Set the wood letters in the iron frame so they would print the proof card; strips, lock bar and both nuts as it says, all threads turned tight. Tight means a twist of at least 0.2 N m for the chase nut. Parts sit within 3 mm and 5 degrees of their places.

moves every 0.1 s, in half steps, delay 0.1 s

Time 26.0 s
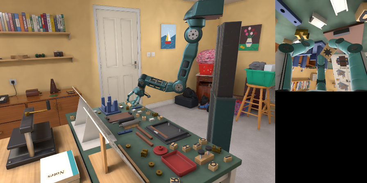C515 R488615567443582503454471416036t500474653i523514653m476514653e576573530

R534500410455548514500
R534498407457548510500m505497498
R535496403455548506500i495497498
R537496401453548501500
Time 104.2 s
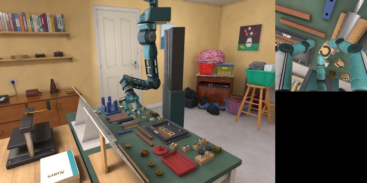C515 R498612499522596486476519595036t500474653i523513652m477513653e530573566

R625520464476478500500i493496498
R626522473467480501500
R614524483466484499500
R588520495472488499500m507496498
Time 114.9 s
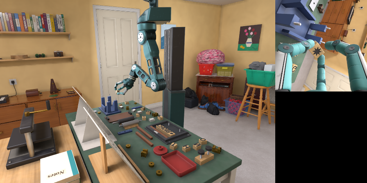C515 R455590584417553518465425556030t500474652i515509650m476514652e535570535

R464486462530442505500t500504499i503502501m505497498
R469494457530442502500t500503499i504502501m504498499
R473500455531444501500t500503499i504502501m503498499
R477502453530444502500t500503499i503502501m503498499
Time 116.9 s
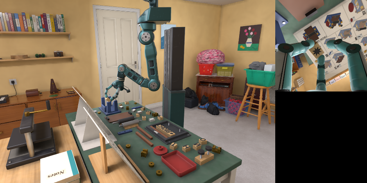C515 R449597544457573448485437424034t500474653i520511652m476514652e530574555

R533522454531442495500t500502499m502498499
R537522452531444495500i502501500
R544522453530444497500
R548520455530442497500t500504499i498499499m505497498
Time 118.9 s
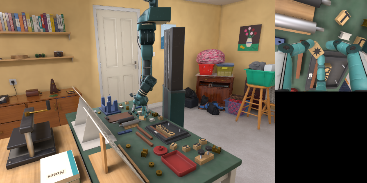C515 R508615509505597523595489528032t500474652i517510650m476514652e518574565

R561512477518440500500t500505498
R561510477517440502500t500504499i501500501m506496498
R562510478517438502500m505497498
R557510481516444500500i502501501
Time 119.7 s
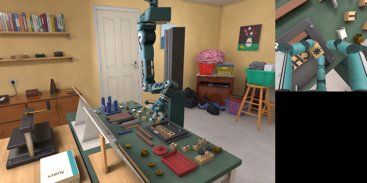C515 R529619501477590537553479582034t500474653i519511651m476514653e520574552

Rm503498499
Rt500505498i497498499m507496497
R499502499500500497500t500509497i493496497m511493496
R500506497t500510497i491495497m512493495
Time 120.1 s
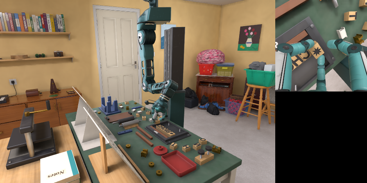C515 R528619501478590538553479582034t500474652i520511651m476514652e520574552

R500510497
R500512497t500508497i498499499m510494496
R500510497t500506498i503501501m508495497
R501506496t500504498i505503502m506496498
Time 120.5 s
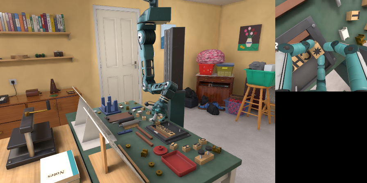C515 R528621501479590538552478582028t500474652i513508648m477514652e520574552

R501506496t500503499i506503503m504497499
R501512499t500503499i505503502m503498499
R500516500
R500518500
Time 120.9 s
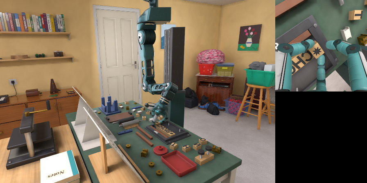C515 R529623500479590538552478582034t500474652i519511651m476514652e520574551

R500516500t500504499m505497499
R500510500t500505499i498499500m506496498
R500504500t500506498i497498499
R500502500t500505498i498499499
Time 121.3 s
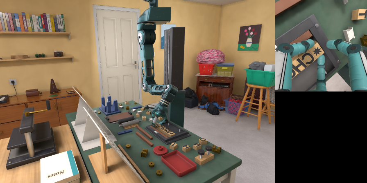C515 R529626500479590538552478582034t500474653i519511651m476514653e520574552

Rt500504498i501500500m505497498
Rt500503499i502501501m504498499
Rt500502499i503502501m503498499
Rt500501500i501500501m501499500
Rt500501500i499499499m501500500
Rt500499500i499499499m499500500
Rt500499500i500500499m499501500
Rt500498500i502501500m498501500
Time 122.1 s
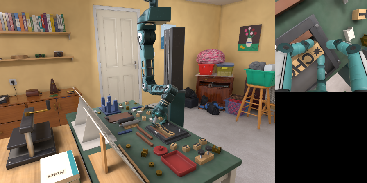C515 R529626500479590538552478582035t500472653i519511650m475514653e520574552

Rt500497500i503502500m497501500
Rt500496499i503502500m497502499
Rt500497500i505503501m498501500
Rt500498500
hold
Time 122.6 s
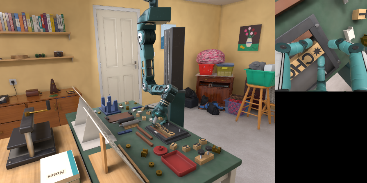C515 R529626500479590538552478582043t500469652i523513651m472516653e520574552

hold
Rt500498500
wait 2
R500476500t500498501
R497456497t500500501i500500501m503498499
R488452481497500500500t500504500i498499501m505497499
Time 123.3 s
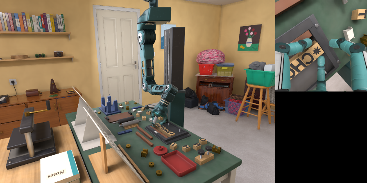C515 R529624500479590538552478582045t500468652i525514651m472516653e520574552

R475464462493502499500t500505500m505497500
R459474434491502498500t500502499m503499499
R445484411489504498500t500506498i493496497m508496497
R439488400487504499500t500502499i498499499m502499499
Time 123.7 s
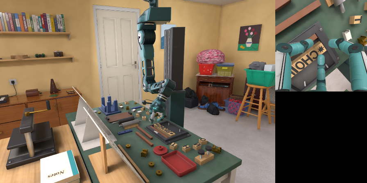C515 R524616492480592534553481583038t500472652i523514652m476514652e521574547

R437490399486502498500t500506499i493496498m507496498
R436490400486502498500t500499502i503502502m497502502
R438492405486502498500t500501500i498499500m502499500
R448492419487502499500t500497501i505503502m495503502
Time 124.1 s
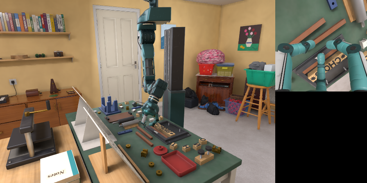C515 R509614469483595525555488582029t500475652i519511651m480511651e520571531

R461494439490502499500i503502501m497502501
R480496466
hold
R500500500
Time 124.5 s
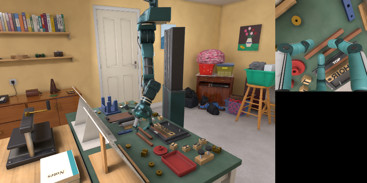C515 R502613458484597521556492582035t500473652i522513652m477513652e519569525

hold
hold
hold
B496500501
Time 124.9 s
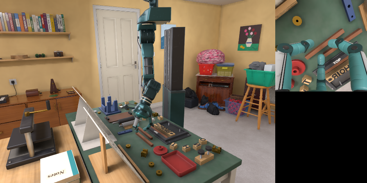C515 R502613458484597520556492582036t500473652i523513652m477513652e519569525

B486500502
B472500504
B458500506
B447500507
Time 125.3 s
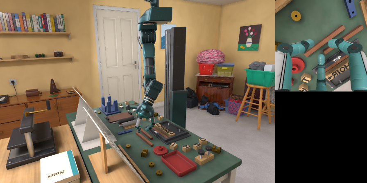C515 R507613458484597520556492583036t500473652i523513652m477513652e525569526

B440500508
B439500509
B443499509
B450500508
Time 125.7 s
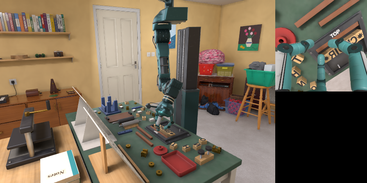C515 R534612461483597520554492584036t500473652i523513652m477513652e549569529

B461500505
R494500500 B475500503
B489500501
B496500490
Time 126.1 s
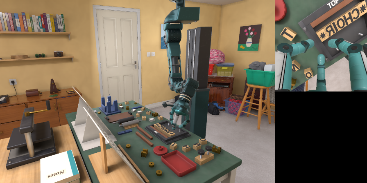C515 R554612463482597519552493585036t500473652i523513652m477513652e567569531

B494500475
B488500458
R503498503 B484501445
B481501435
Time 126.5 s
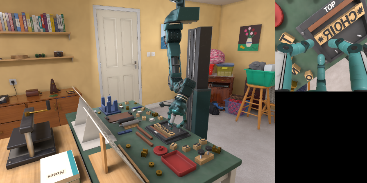C515 R547613466485597521559492580036t500473652i523513652m477513652e568569534

B478501429
B478501429
R496502499 B479501431
B482501438
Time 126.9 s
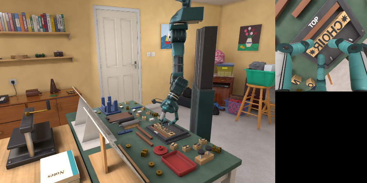C515 R538612476489597523574492567036t500473652i523513652m477513652e571569538

B485501448
B489500463
R500500500 B493500480
R500500497
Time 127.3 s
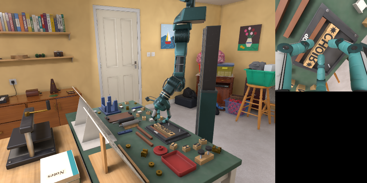C515 R532612484492597525583492556036t500473652i523513652m477513652e573569541

hold
hold
hold
hold
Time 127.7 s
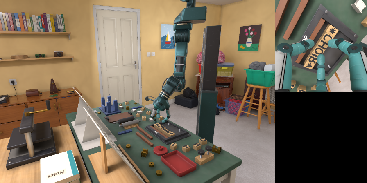C515 R531613484493597525583492555036t500473652i523513652m477513652e573569540

R485504487496502499500
R466512469491502498500
R445518454484504497500
R432522445480504496500
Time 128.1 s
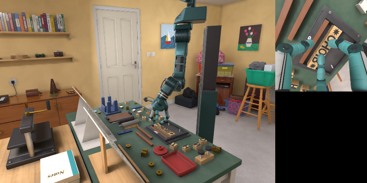C515 R528614481494597522583493555036t500473652i523513652m477513652e571568538

R426518442477506496500
R426516445474506496500
R441520458477504496500
R462526474484502497500
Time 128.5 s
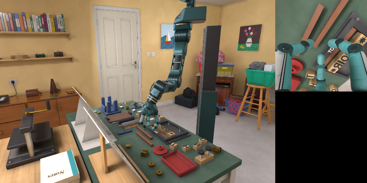C515 R513618469498600507585498552036t500473652i523513652m477513652e562563532

R481520488491502498500
hold
hold
hold
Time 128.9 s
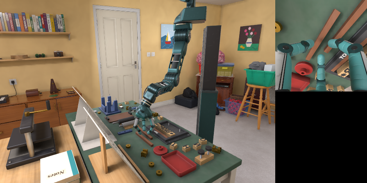C515 R508621465500600500586500551036t500473652i523513652m477513652e559561530

R501500499
R501502499
R501516499
R501530499500498500500
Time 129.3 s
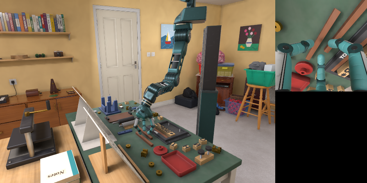C515 R508622465500600500586500551036t500473652i523513652m477513652e559561530

R501536499
R500532500
R500526500
R500518500
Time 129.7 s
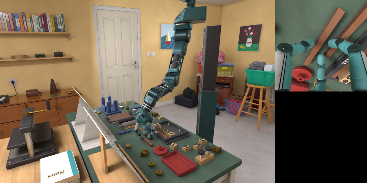C515 R508629465500600500586500552036t500473652i523513652m477513652e558560529

hold
R500502500
hold
Rt500502500i498499500m502499500
Rt500508500i493496500m507496500
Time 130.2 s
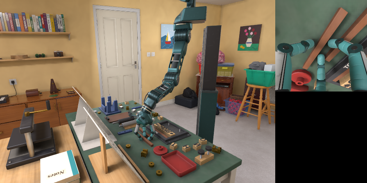C515 R508631465500600500586500552036t500474652i523513652m477513652e558560529

Rt500504500i498499500m502499500
Rt500504499i494497498m506497498
Rt500501500i498499500m502499500
Rt500504500i496498500m504498500
hold
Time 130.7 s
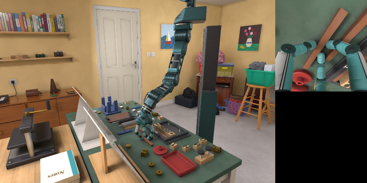C515 R508631465500600500586500552024t500479652i517510652m483510651e558560529

Rt500499500i499499500m501499500
Rt500502498i496498498m503498498
Rt500506497i492496496m507496496
Rt500509497i490494495m510494495
Rt500508497i492495496m508495496
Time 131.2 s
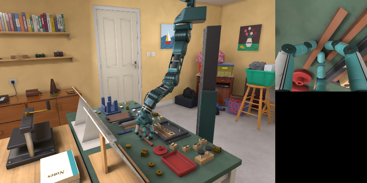C515 R508631465500600500586500552019t500480652i514508651m485509651e558560529

Rt500509496i495497497m505497497
Rt500509496i495497497m505497497
hold
R500496500m505497498
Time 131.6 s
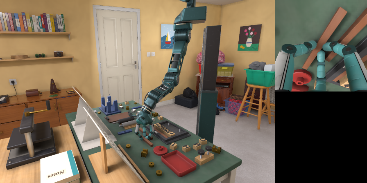C515 R508631465500600500586500552014t500479652i511506650m489506649e558560529

R500474500
R503452503
R516444509501502499500
R537450519
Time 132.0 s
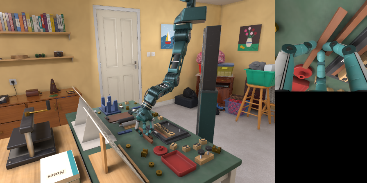C515 R509624465500600500586500551014t500479652i511506650m489506650e559561530

R568462531500504500500
R595476547499506501500
R607488557
R608496562
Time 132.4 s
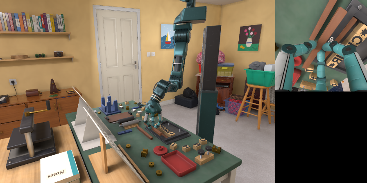C515 R524617473499600499587501549012t500479652i510506649m490506649e567567539

R606506565
R599514566
R578524556503498497500
R555530541
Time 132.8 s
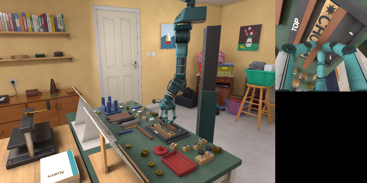C515 R547619487499600499587501549012t500479652i510506649m490506649e580574559

R528522522501498499500
hold
hold
hold
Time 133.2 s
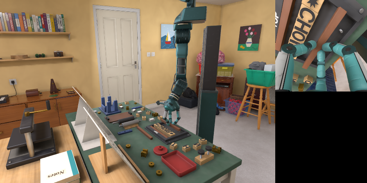C515 R551622490500600500587501550012t500479652i510506649m490506649e582574563

R503508497493500502500
R507514495487500502500
R507518498489500501500
R503518503493500499500
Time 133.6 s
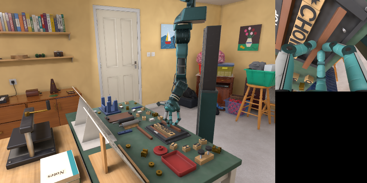C515 R552624489499600493587504550012t500479652i510506649m490506649e583574566

R496512507496500499500
R495506509
R496504504503500503500
R500506500506500505500
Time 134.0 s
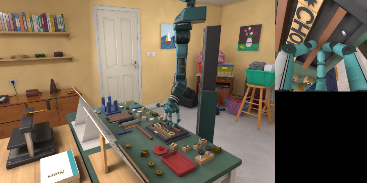C515 R551626490499600492587505549012t500479652i510506649m490506649e583574568

R501510496507500504500
R503514497507500504500
R501512499
R501510499
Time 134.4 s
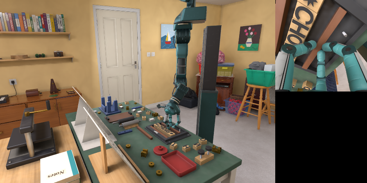C515 R552629490496600497587505550012t500479652i510506649m490506649e583574565

hold
hold
hold
Rt500506498i499500500m500500499
Rt500501499i506504502m493504502
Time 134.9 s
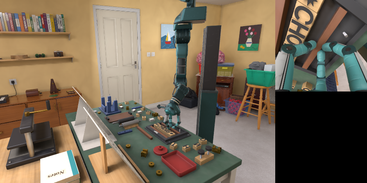C515 R552629490496600497587505550012t500479652i510506649m490506649e583574565

Rt500497500i511506503m489506503
Rt500496500i512507503m489507503
Ri509505502m491505502
Ri504502501m497502501
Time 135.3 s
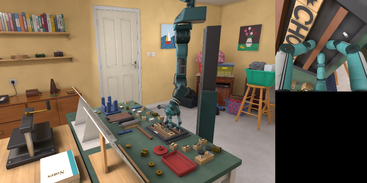C515 R552629490496600497587505550030t500476652i520511652m480511652e583574565

hold
R500500500501500501500
hold
Ri499500500
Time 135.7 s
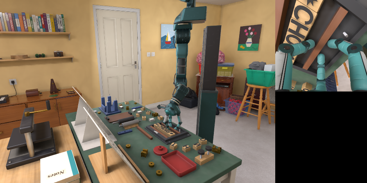C515 R552629490496600498587505550033t500475652i522513652m478513652e583574565

R500500500499500501500t500497500i502501500m497502500
R501500501494500510500t500496500i503502500m495503500
R503498503487500521500
R503496503485500526500m496503500
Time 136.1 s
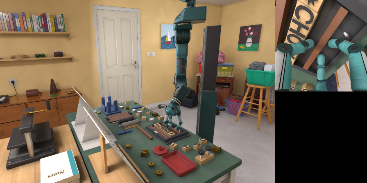C515 R552629490491599495586511550038t500472653i523514652m476514652e583574566

R502496504485500529500i502501501
R502498504485500529500i501501500
R503498503483500528500m501500500
R503498503483500528500
